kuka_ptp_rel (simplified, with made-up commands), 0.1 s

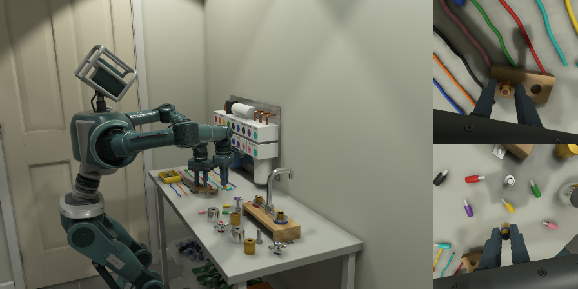R joints 109 49 -114 100 -80 79 92, 472 -249 909, 0 -1 -100, -70 -71 1, 14. L joints 97 3 -110 84 -80 71 123, 436 -49 837, -1 0 -100, 71 -71 -1, 29. Torso joints 335. Base. Camera -94 -1651 1444, 35 91 -24, 93 -36 -3

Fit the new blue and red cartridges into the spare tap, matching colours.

R: GRIP(0.4)
L: PTP_REL {A1 -0.05, A2 -0.07, A3 -0.02, A4 -0.12, A5 0.01, A6 0.01, A7 -0.05}
L: GRIP(0.4)
